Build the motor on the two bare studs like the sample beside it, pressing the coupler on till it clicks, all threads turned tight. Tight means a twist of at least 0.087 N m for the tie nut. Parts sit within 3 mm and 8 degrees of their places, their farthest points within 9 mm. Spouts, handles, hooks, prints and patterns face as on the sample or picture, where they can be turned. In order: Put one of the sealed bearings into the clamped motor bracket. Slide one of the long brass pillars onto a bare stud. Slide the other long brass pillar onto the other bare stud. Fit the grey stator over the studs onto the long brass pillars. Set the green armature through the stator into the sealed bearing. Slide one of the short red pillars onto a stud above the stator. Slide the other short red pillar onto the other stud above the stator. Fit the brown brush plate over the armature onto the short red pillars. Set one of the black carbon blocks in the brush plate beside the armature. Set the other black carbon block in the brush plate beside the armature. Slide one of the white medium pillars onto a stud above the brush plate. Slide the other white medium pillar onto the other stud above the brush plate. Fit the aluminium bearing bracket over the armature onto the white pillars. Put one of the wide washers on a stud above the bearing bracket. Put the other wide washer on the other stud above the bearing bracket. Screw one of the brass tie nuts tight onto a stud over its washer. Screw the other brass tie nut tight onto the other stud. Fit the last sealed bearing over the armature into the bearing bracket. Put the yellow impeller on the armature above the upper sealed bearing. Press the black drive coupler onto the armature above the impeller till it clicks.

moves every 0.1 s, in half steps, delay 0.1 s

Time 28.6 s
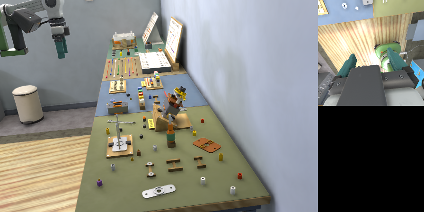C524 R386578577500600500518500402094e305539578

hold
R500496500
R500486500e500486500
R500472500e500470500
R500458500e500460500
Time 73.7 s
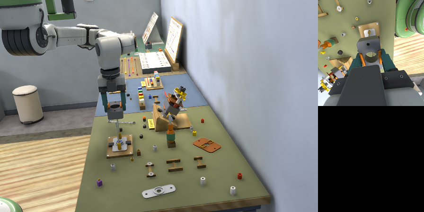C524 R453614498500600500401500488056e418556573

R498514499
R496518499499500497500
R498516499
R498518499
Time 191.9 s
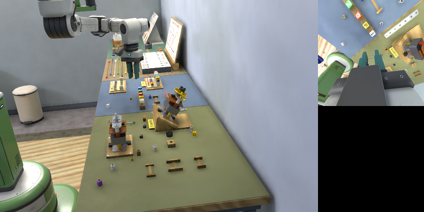C524 R463611582499600500592501461023e415556648

hold
hold
R497506509500502500500
R492512521500504500500
R487524540500508500500
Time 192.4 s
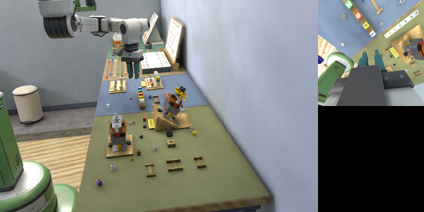C524 R463612583499600500592501460023e414556648

R480536559500512500500
R477546575500514500500
R475552580500514500500e406504501
R474556582500516500500e412502497
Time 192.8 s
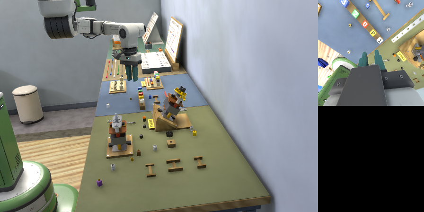C524 R460619595499600500588501453023e399559650

R474560582501516498500e420504492
R475562578501516498500
R475564572500514500500
R482570553500510500500
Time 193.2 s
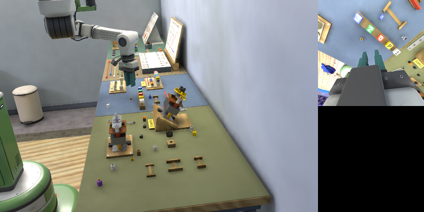C524 R454632612500600500582500443023e381560648

R490570533500506500500
R497554514
R499534504
R500516500
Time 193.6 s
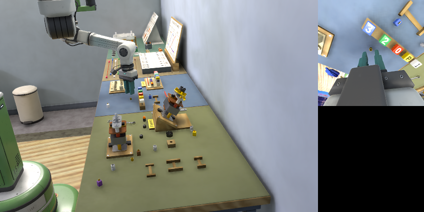C524 R452646620500600499579500439023e376566646

hold
hold
R500510500
R500520500501502498500
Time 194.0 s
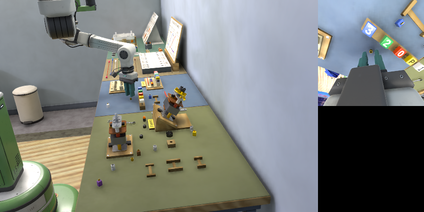C524 R452649620500600500579500439023e376567645

R502524501
R500522500500500500500
R500514500
Re506496502
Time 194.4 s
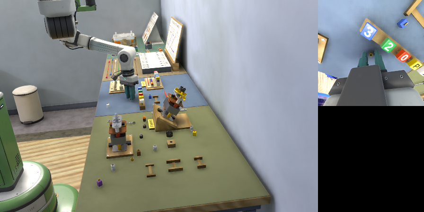C524 R452653620500600500579500439023e376570645

hold
R500498500500500500477
hold
hold
hold
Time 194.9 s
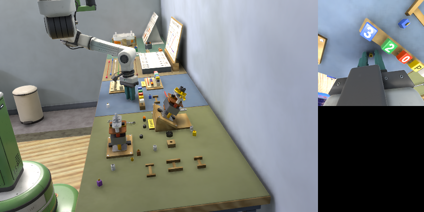C524 R452654620500600500579500439023e377569645

hold
hold
hold
hold
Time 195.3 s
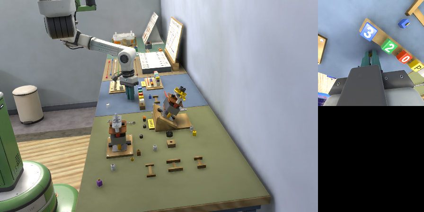C524 R452654620500600500579500439009e377569645

R500498500
R500488500
R499474497
R500454487500502500500
R505440474500504500500
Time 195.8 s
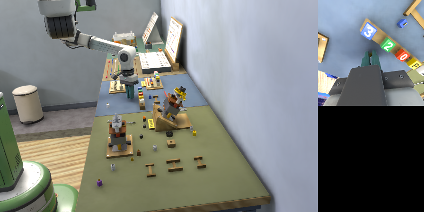C524 R452651620500600500579500439009e377568645

R511440447500510500500
R515450420500514500500e548486514
R515456407500516500500e564494511
R515460403500516500500e576498509
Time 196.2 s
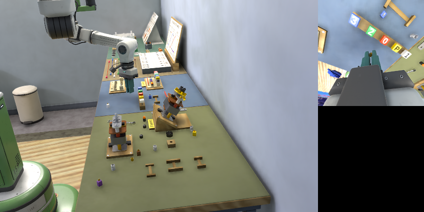C524 R454638607500600500574500432009e386563648

R515462401500516500500e586506504
R513464400499518502500e594510501
R511464402499518502500e603512491
R510464399500516500500e610514485
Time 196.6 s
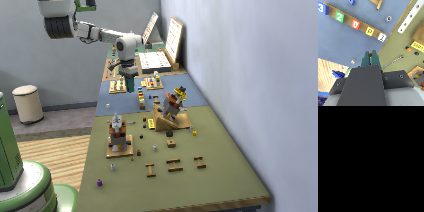C524 R457631588500600500566500425009e400564648

R508466398498516499500e617514473
R508468398498518499500
R506470398500518500500
R504472397500518500500
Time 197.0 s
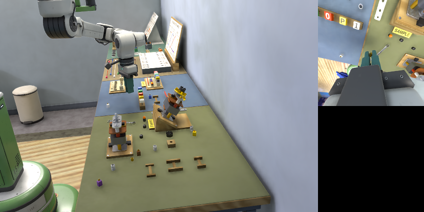C524 R458623567500600500556500417009e426567643

R502474396500518500500e633490428
R500476397500518500500e633466417
R500476396498518499500e620474406
R498478395498518499500e603494395
